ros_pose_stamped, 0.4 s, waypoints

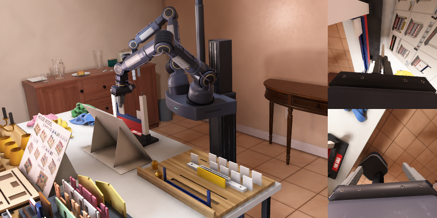R 269 -412 297, 0 0 -100, -52 -85 0, 110. L 492 13 232, 8 -23 -97, 94 35 0, 5. Base. Camera 865 1778 737, -32 -90 -29, -93 35 -7
right_pose: {position: {x: 0.2694, y: -0.4119, z: 0.2971}, orientation: {x: 0.962, y: -0.273, z: 0.000, w: 0.001}}
right_gripper: {position: 0.1100}
left_pose: {position: {x: 0.4916, y: 0.0125, z: 0.2322}, orientation: {x: 0.564, y: 0.817, z: -0.071, w: 0.098}}
left_gripper: {position: 0.0047}
base: {forward: 0.0000, left: 0.0000, turn_left: 0.000}

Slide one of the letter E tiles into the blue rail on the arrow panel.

right_pose: {position: {x: 0.2692, y: -0.4126, z: 0.2969}, orientation: {x: 0.962, y: -0.273, z: 0.001, w: 0.000}}
left_pose: {position: {x: 0.4697, y: -0.1284, z: 0.2276}, orientation: {x: 0.563, y: 0.817, z: -0.071, w: 0.101}}
left_gripper: {position: 0.0000}
base: {forward: 0.0002, left: 0.0001, turn_left: 0.000}
